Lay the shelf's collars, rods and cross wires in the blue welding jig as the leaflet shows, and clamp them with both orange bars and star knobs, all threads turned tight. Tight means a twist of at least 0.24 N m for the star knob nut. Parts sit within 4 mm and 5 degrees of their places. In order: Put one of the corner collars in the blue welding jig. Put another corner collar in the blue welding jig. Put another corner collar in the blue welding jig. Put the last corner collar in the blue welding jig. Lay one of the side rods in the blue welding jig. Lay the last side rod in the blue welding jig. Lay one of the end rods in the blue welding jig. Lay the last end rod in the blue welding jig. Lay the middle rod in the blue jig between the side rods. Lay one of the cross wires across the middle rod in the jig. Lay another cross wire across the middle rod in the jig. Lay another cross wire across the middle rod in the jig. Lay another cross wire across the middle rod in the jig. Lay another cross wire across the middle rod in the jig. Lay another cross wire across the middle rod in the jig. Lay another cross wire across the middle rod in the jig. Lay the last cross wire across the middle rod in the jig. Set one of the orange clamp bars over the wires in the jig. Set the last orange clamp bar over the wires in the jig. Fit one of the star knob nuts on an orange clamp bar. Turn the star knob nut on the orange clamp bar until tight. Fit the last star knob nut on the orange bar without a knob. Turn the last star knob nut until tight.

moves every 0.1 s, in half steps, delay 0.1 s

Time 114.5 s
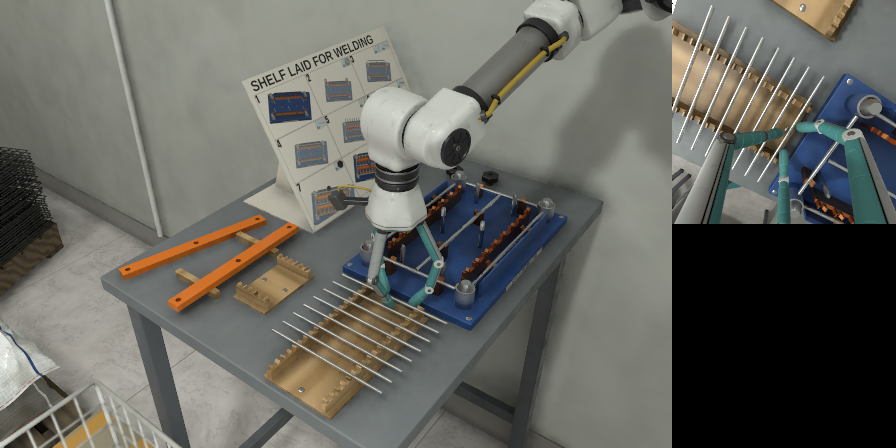C533 R516655434500600499563500578031t500491700i525514700m475514700e594542462

hold
Rt500505498i497498500m503498500
hold
Rt500505498m503498500
Rt500505498i497498500m503498500
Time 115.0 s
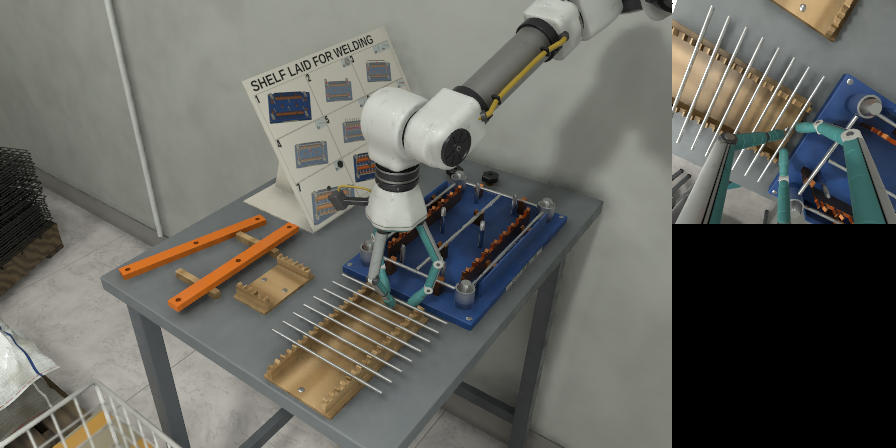C533 R516655434500600499563501578024t500496698i522513700m478513700e594542462

Rm503498500
Rt500505498i497498500m503498500
Ri497498499m504498499
Ri497497499m504497499
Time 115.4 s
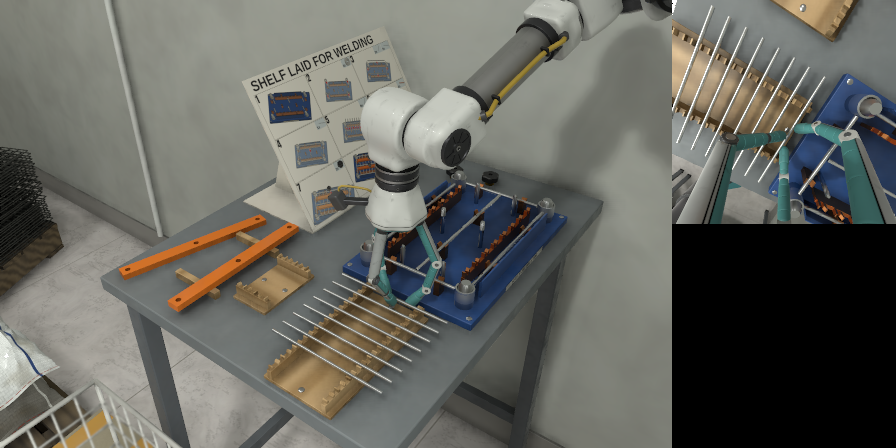C533 R515655434500600499563501578020t500498697i520512700m480512700e594542462

Ri497496499m504497499
Rm503496499
Ri498496499m503495499
Ri498496499
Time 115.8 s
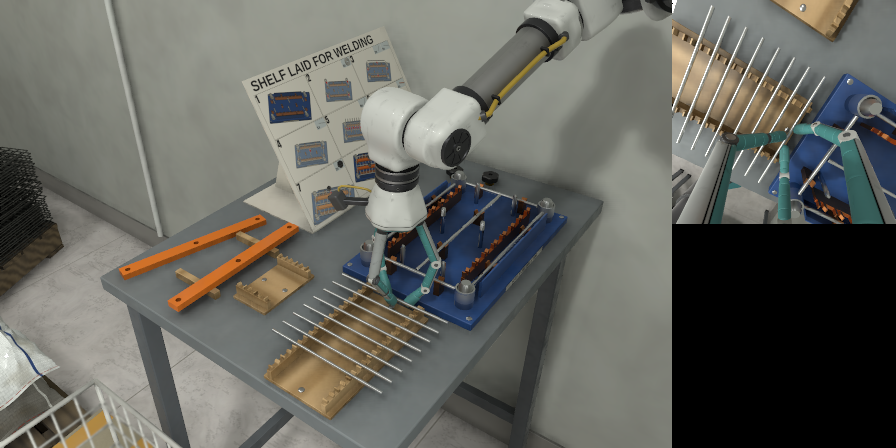C533 R516655434500600499563500578018t500498697i519511700m482511700e594542462

hold
R501496498
R501486498
R501470498
R504452501499500502500
R510440508495500503500
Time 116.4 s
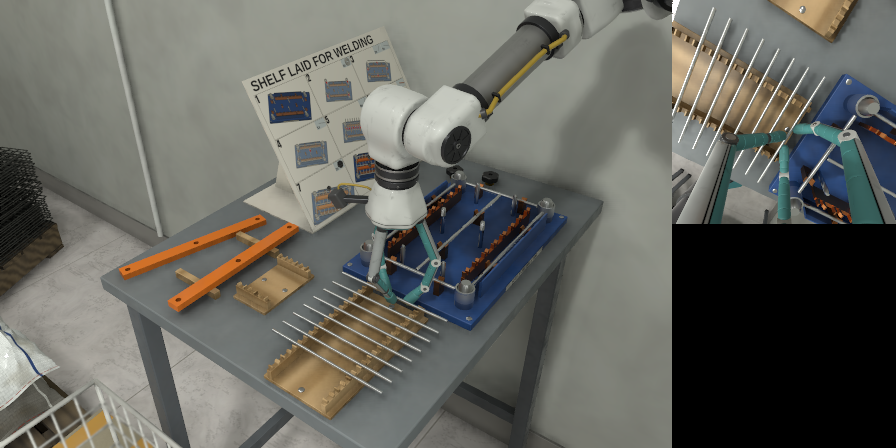C533 R515652434500600499563501578018t500497697i519511700m482511700e595540463

R526442526488500509500
R543452547481500513500
R555470562474500519500e588408489
R561484569469500525500e585422484
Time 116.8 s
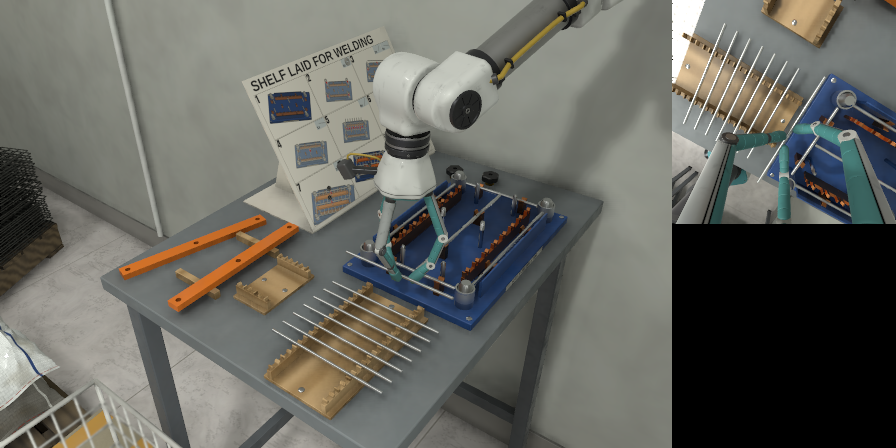C533 R520644439494600492563510577018t500497697i519511700m482511700e606527462

R563498575469500525500e578444484
R561506577471502524500
R549516562476502521500
R534522543483500515500
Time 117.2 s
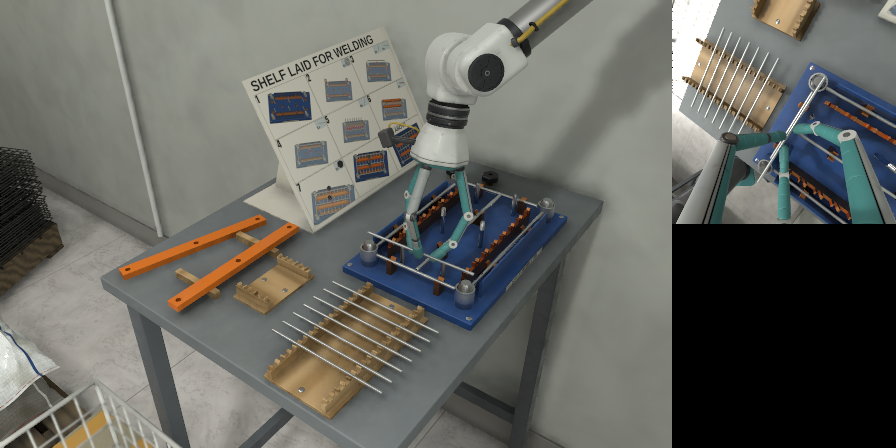C533 R529643450480595475560532573018t500497697i519511700m482511700e618519459

R520518520
hold
hold
hold
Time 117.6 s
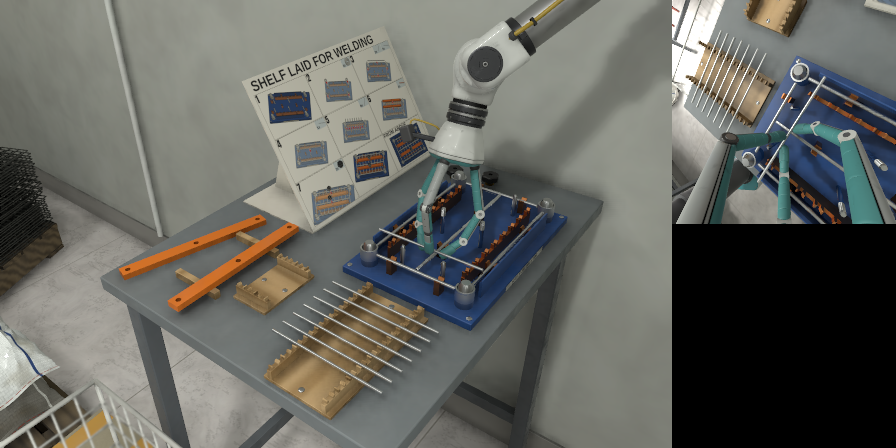C533 R532646454476592469558539571018t500497697i519511700m482511700e619520459

hold
hold
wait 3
R499504496501500502500
R499510496501500504500
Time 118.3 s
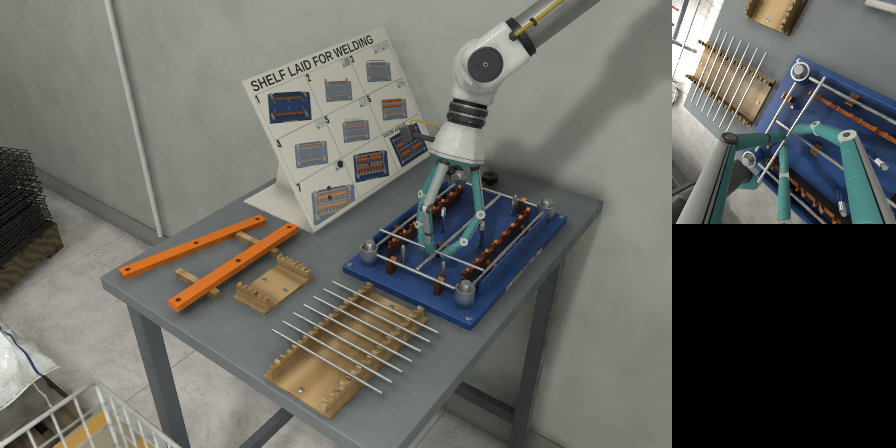C533 R532646454476592470558539571018t500497697i519511700m482511700e619520459

R499514496
R501514498
R499512498
R501508498
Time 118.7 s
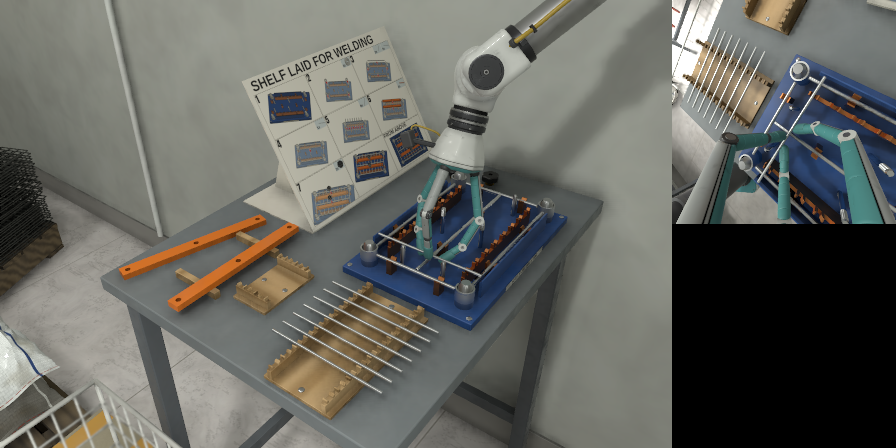C533 R532649454474592470557540572018t500497697i519511700m482511700e618521459

R501504498
R501500498
hold
hold
Rt500495502i502501500m498501500
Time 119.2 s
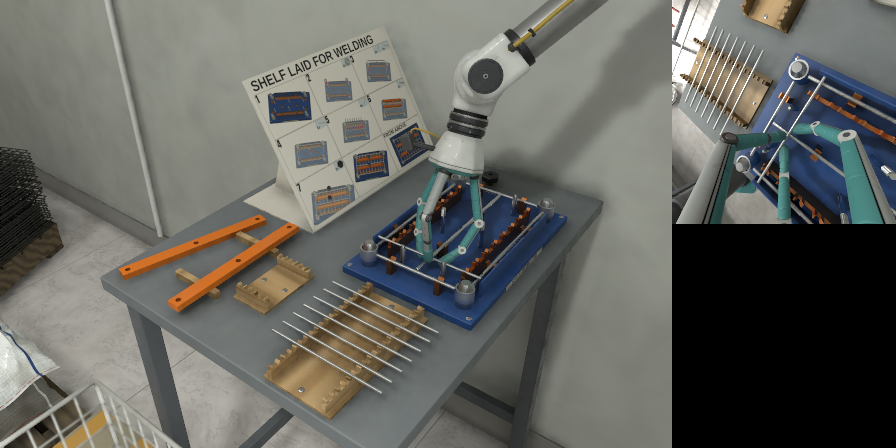C533 R532650454474592470557540572018t500497697i519511700m482511700e618521460

hold
Rt500495502
Rt500495502i502501500m498501500
Rt500497501i503501500m498501500
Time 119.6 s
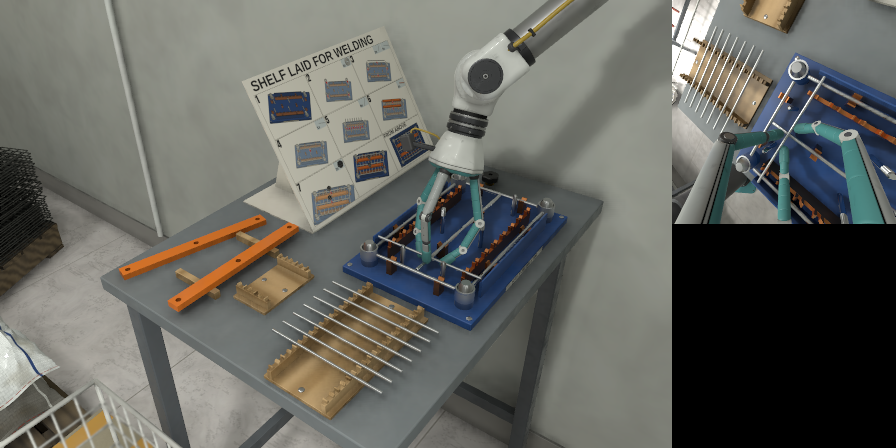C533 R532650454474592470557540572024t500492699i521512700m480512700e618521460

Ri503501500m497501500
Ri503502500m497501500
Rm497501500
Rt500501500m498501500
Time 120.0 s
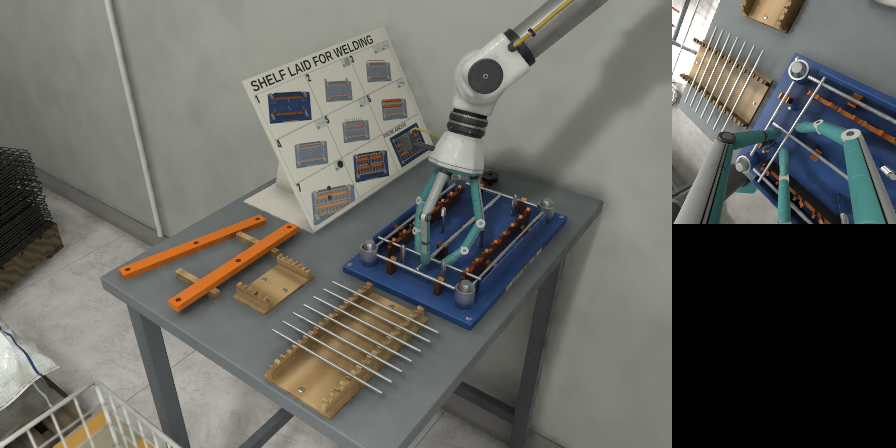C533 R532650454474592470557540572031t500490700i525515700m476514700e618521460

Rt500503500i501501500m498501500
Ri502501500
Rm498501500
Rt500501500
R501496498
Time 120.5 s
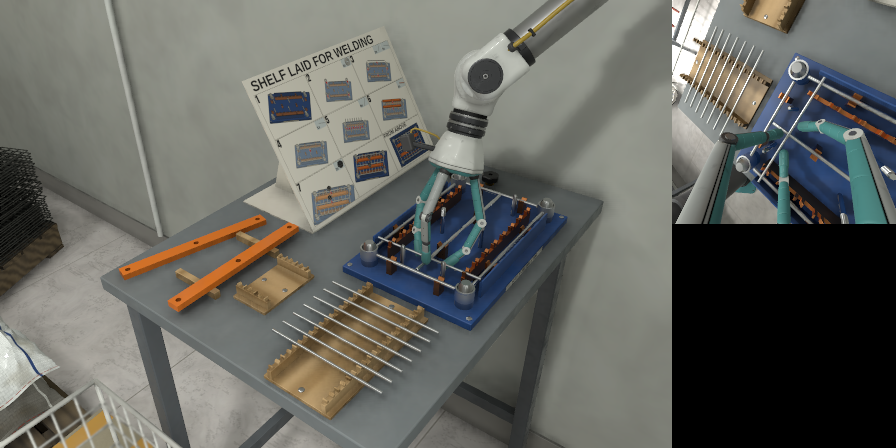C533 R532650454474592470557540572033t500493700i527516700m474515700e618521460

R507484502502500499500
R508468506503500497500
R501456498507500496500
R486454479511500493500
R464462449515500488500
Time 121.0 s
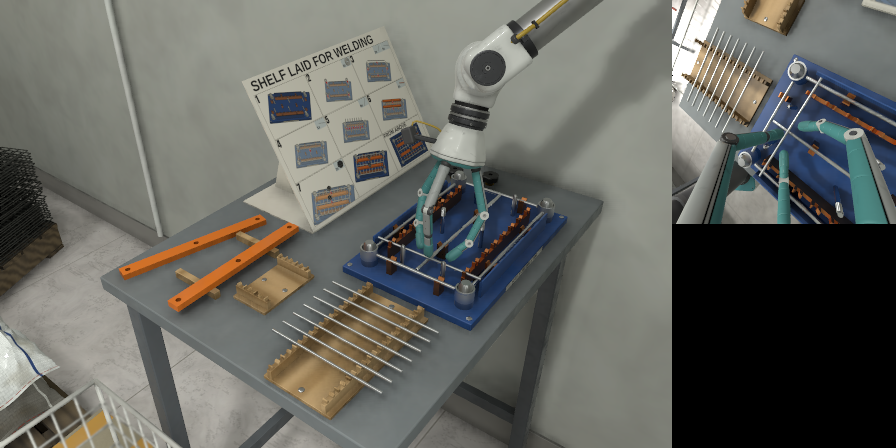C533 R532645455476593472558537573033t500493700i527516700m474515700e620518458

R441472424522500480500e447518512
R426486406527500476500e425552520
R418496400531502475500
R421510405529502478500
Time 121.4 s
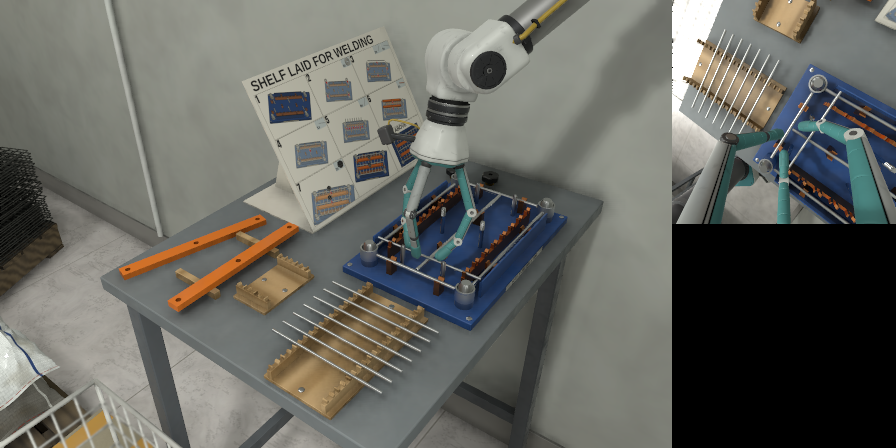C533 R523642443487598484561520576033t500493700i527516700m474515700e609524461

R430520415526502481500
R448530437519502485500
R469534459514502490500
R487526481
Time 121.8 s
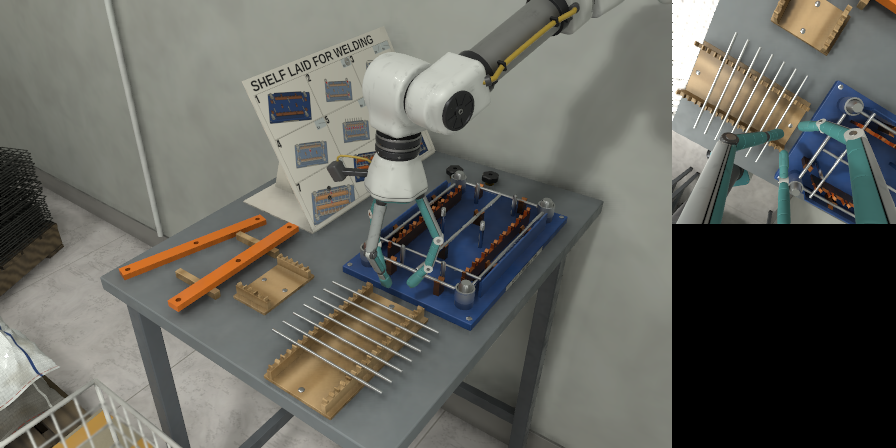C533 R512646431499600498563502577033t500493700i527516700m474515700e593542462

hold
R503502497
hold
hold
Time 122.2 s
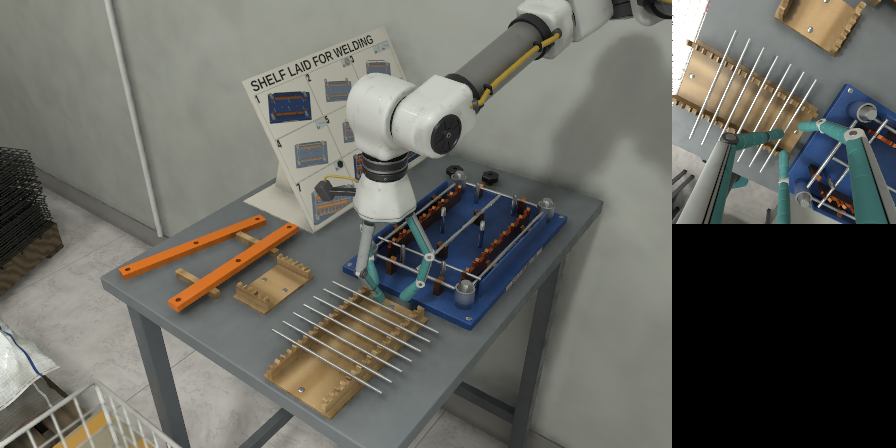C533 R511648430500600500564500577033t500493700i527516700m474515700e592544462

hold
hold
hold
R504496499
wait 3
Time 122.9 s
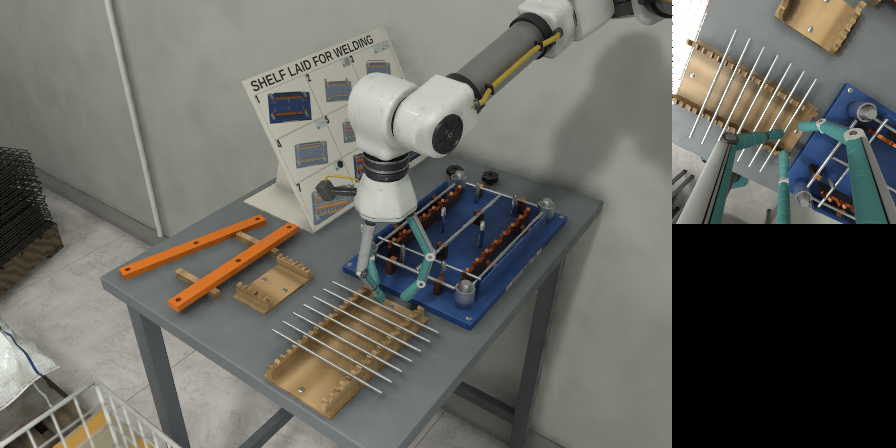C533 R511648430500600500564500577033t500493700i527516700m474515700e592544462

R501508498500498500500
R501518496
R503526495
R503528495
R501524498
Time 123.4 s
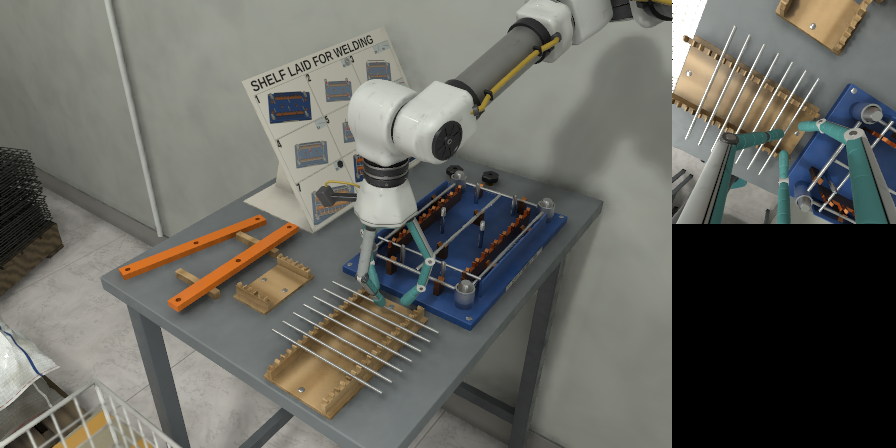C533 R511652430500600500563500578033t500493700i527516700m474515700e591546462

R502516499
R502508499
hold
hold
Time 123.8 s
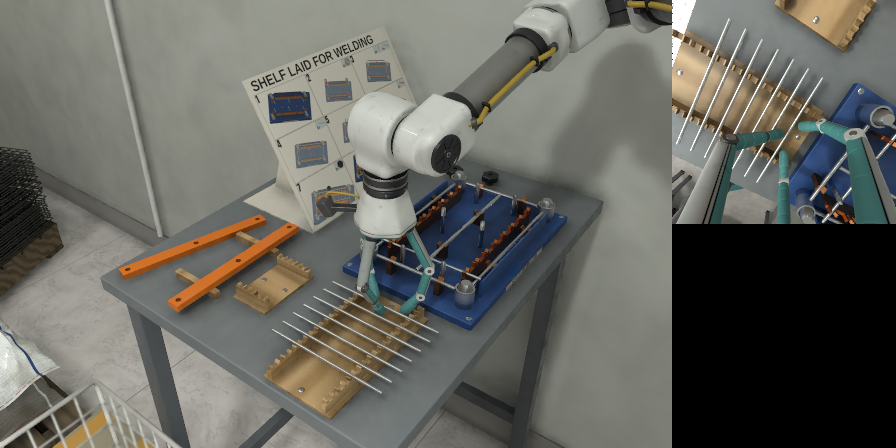C533 R511655430500600500563500578033t500493700i527516700m474515700e590547462

hold
Rt500505498i497498500m503498500
hold
Rt500505498m503498500
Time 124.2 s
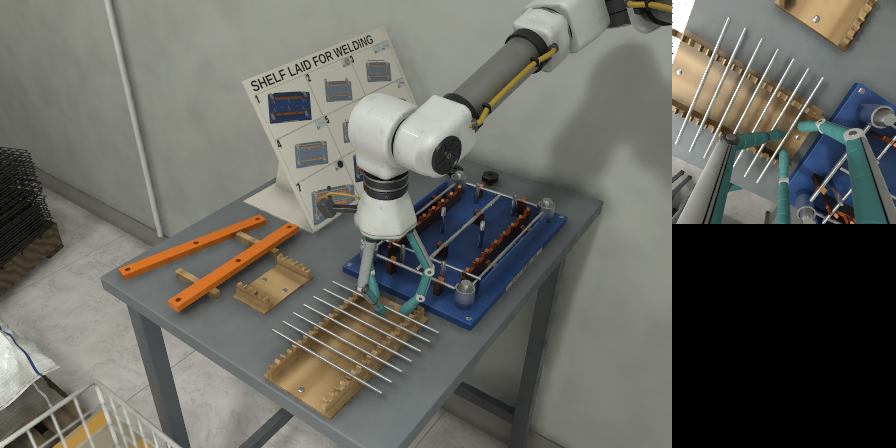C533 R511655430500600500563500578027t500496699i525515700m476514700e590547462

Rt500505498i497498500m503498500
Rm503498500
Rt500505498i497498500m503498500
Ri497498500m504498499
